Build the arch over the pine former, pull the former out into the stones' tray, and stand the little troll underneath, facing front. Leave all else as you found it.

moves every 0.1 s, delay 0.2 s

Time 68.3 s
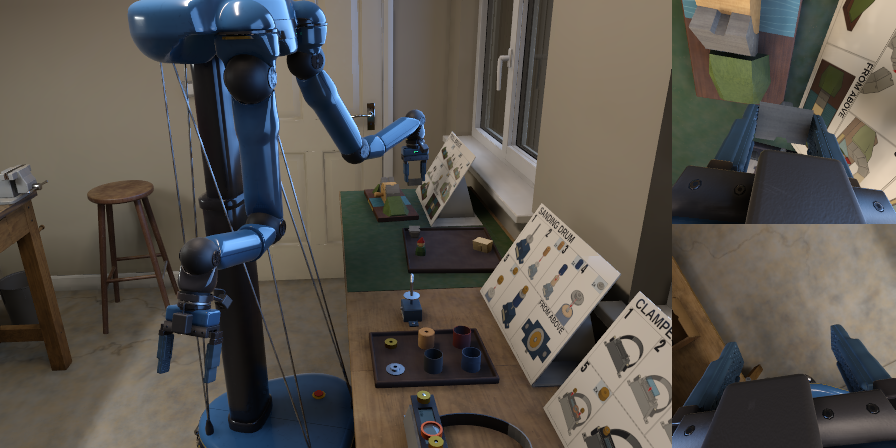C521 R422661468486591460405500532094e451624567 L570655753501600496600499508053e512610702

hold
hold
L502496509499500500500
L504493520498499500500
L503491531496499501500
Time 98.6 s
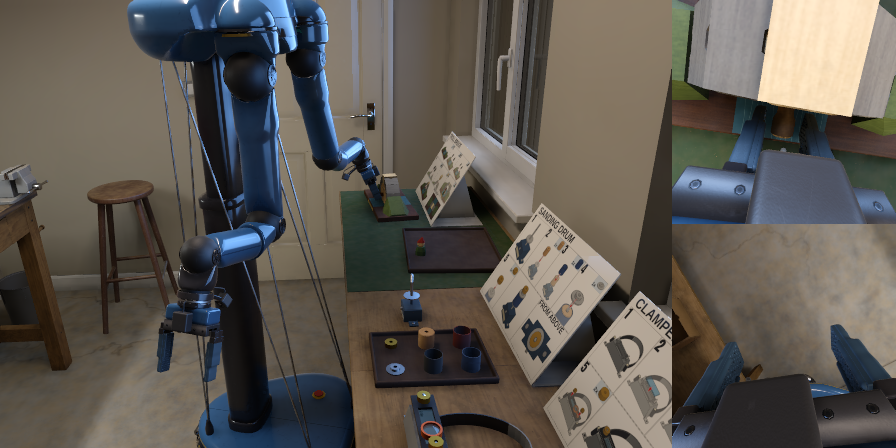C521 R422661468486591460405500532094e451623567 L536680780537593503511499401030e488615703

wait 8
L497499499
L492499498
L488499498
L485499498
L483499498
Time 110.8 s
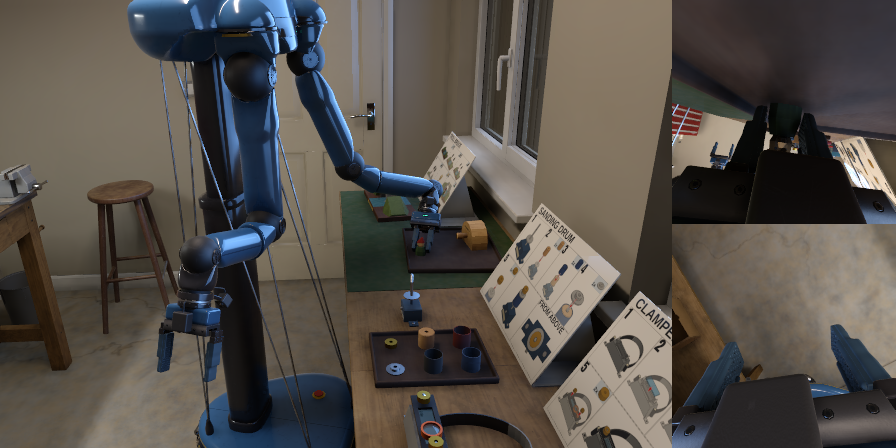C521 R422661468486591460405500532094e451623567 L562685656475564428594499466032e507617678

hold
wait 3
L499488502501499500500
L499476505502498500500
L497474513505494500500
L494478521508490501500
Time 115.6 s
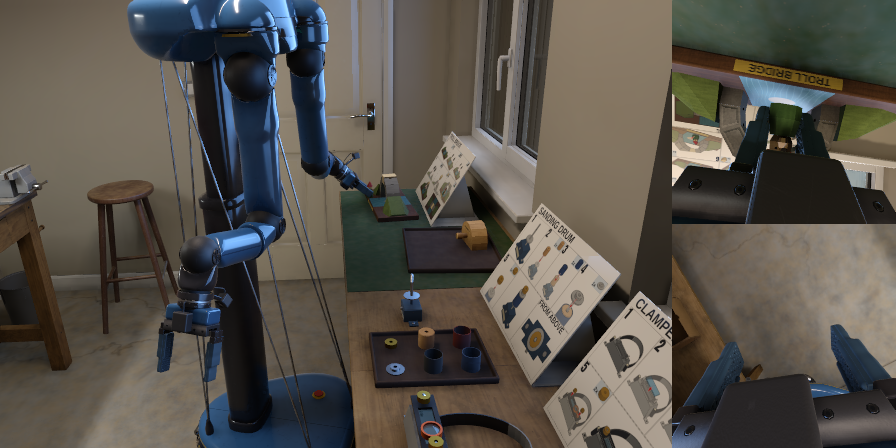C521 R422661468486591460405500532094e451623567 L529675779576564508490500599031e478618698

L505510500500500501500
L510511501
L514509502500499501500
L517505502
L519502502
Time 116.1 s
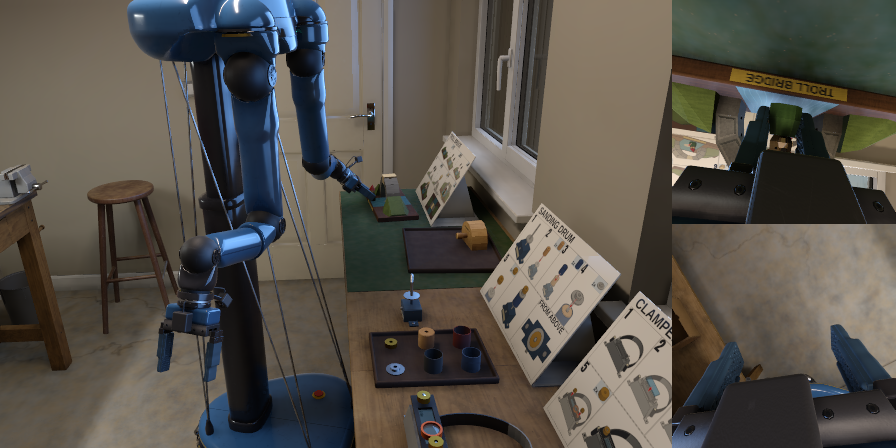C521 R422661468486591460405500532094e451623567 L532679779576565508490500599031e479618699

L519500503
L519500502
L519501502
L518501502
L514501502
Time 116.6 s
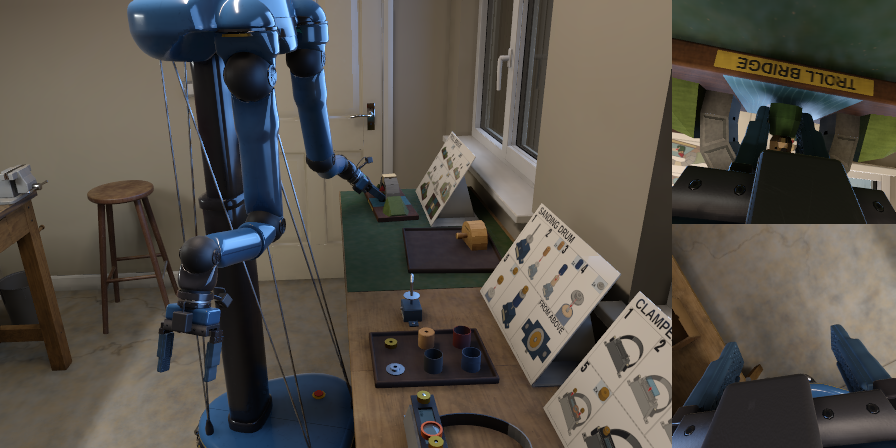C521 R422661468486591460405500532094e451623567 L542681780575565508489500599031e482616701

L509502501
L506502501
L504501501
L502501500
hold
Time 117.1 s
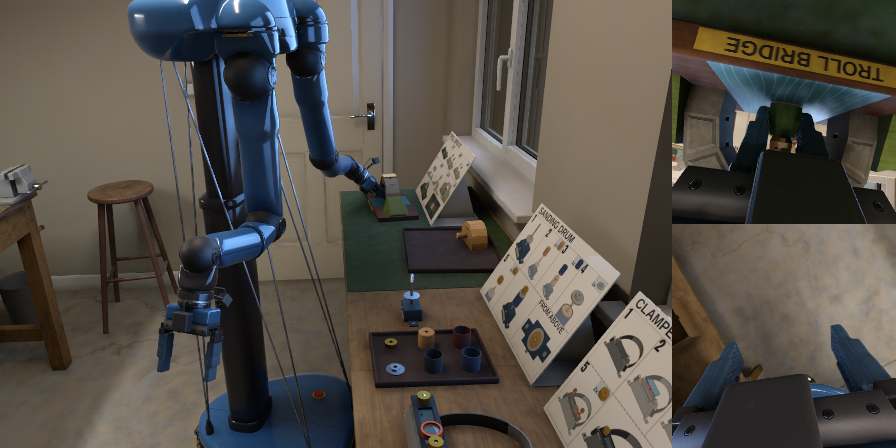C521 R422661468486591460405500532094e451623567 L549682781575565508489500599031e485615704

hold
L500500500500500500511
hold
hold
hold
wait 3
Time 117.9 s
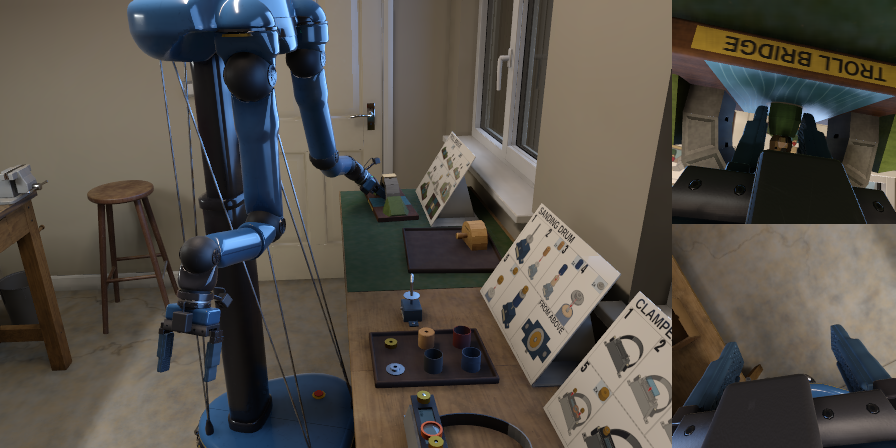C521 R422661468486591460405500532094e451623567 L549682781576565508489500599041e485615704

L500500500
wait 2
L490496499
L480493497500500501500
L470488495499500502500
L463483493499500504500
L461478491499501507500
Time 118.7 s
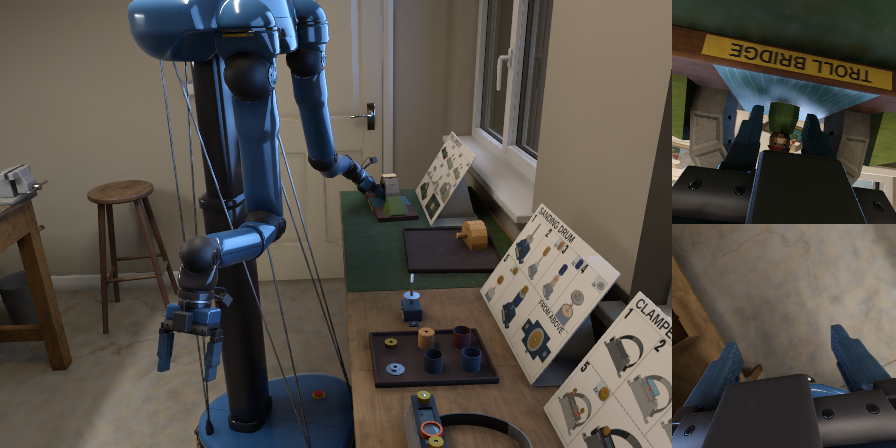C521 R422661468486591460405500532094e451623567 L545680781575566509489500599042e484616702

L462476490498501509540
L463476490497500509540
L466477491497500509540
L473481493498500507540
L480487495498500505533
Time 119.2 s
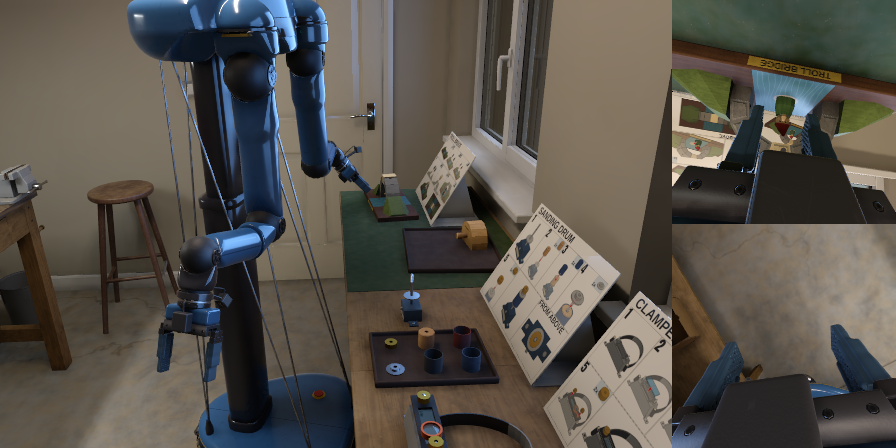C521 R422661468486591460405500532094e451623567 L524669776566575507489501599047e478619693

L489493497499500503500
hold
hold
hold
hold
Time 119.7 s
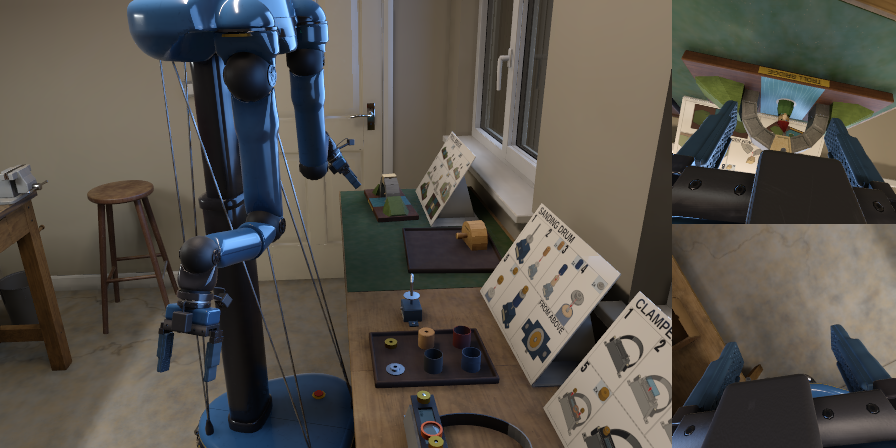C521 R422661468486591460405500532094e451623567 L515662774560580505489502599094e477620691

hold
hold
hold
hold
hold
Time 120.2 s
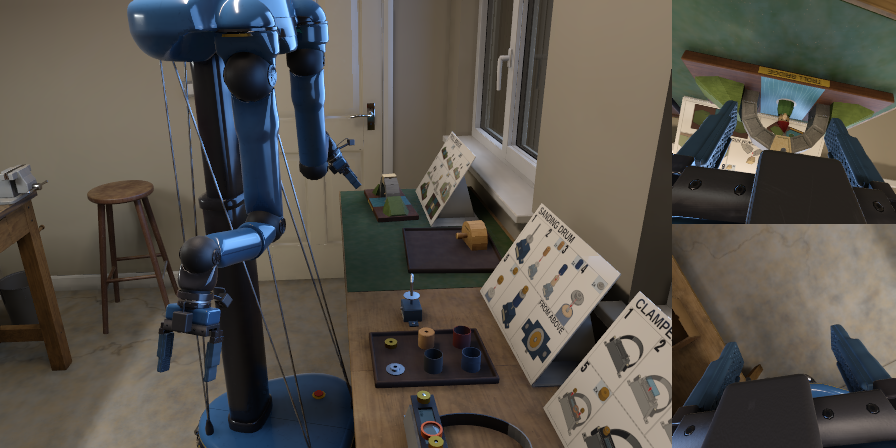C521 R422661468486591460405500532094e451623567 L515662774560580505489502599094e477620691

hold
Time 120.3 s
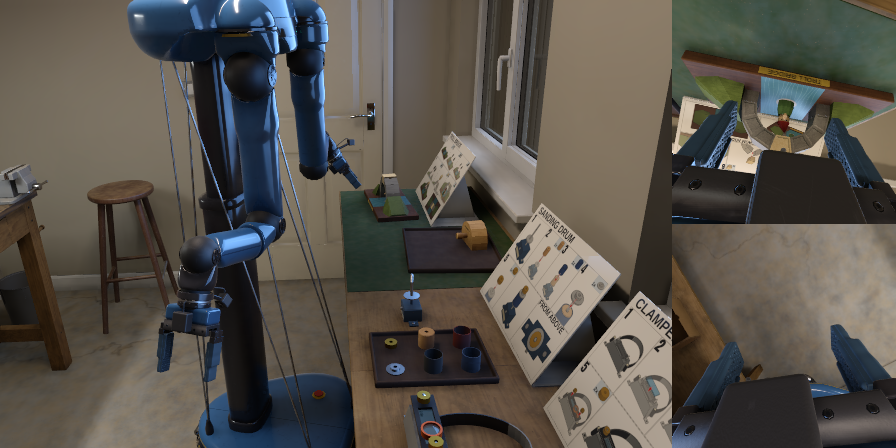C521 R422661468486591460405500532094e451623567 L515662774560580505489502599094e477620691

hold
hold
hold
hold
hold
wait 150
done
